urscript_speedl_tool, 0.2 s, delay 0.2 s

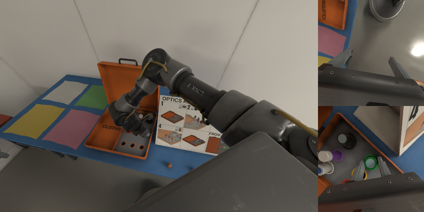R -81 645 355, 25 94 24, 69 0 -72, 38. L -441 336 54, 0 100 0, -7 0 -100, 110. Base. Head -26 49. Camera 681, 0 75 66, 100 0 0

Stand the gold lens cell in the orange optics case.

speedl(in_tool([-0.001, 0.000, -0.019, 0.00, 0.00, 0.00]), a=5) # right
rq_move(152) # right
speedl(in_tool([0.000, 0.000, 0.000, 0.00, 0.00, 0.00]), a=5) # left
rq_move(0) # left
set_base([0.000, 0.000, 0.00])
set_head([0.00, 0.00])
